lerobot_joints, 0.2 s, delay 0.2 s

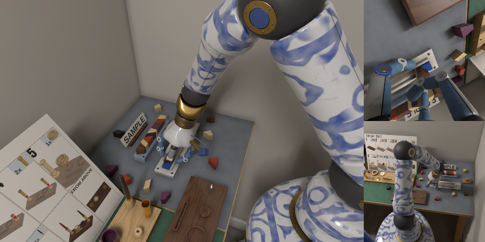R joints 9 33 -32 124 66 38 -112, 436 -185 31, 30 15 -94, 90 29 33, 40, tips 0 -28 141, -18 -10 95, -30 18 147. Torso joints 580. Base. Camera 348 259 606, 8 -73 -67, -100 -9 -2
{"j1.pos": 9.1, "j2.pos": 32.6, "j3.pos": -32.2, "j4.pos": 123.8, "j5.pos": 65.7, "j6.pos": 37.8, "j7.pos": -111.6, "grip.pos": 28, "thumb_x.pos": 0.0, "thumb_y.pos": -28.3, "thumb_z.pos": 140.6, "index_x.pos": -18.0, "index_y.pos": -10.1, "index_z.pos": 95.3, "middle_x.pos": -30.0, "middle_y.pos": 17.5, "middle_z.pos": 146.6, "t1.pos": 580.4, "forward.pos": 0.0, "left.pos": 0.0, "turn_left.pos": 0.0}

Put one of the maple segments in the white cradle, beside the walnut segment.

{"j1.pos": 7.8, "j2.pos": 30.7, "j3.pos": -33.6, "j4.pos": 123.8, "j5.pos": 63.0, "j6.pos": 38.7, "j7.pos": -108.8, "grip.pos": 38, "thumb_x.pos": 0.0, "thumb_y.pos": -63.6, "thumb_z.pos": 146.8, "index_x.pos": 27.0, "index_y.pos": 15.9, "index_z.pos": 146.3, "middle_x.pos": -27.4, "middle_y.pos": 15.2, "middle_z.pos": 146.7, "t1.pos": 580.5, "forward.pos": 0.0, "left.pos": 0.1, "turn_left.pos": 0.0}
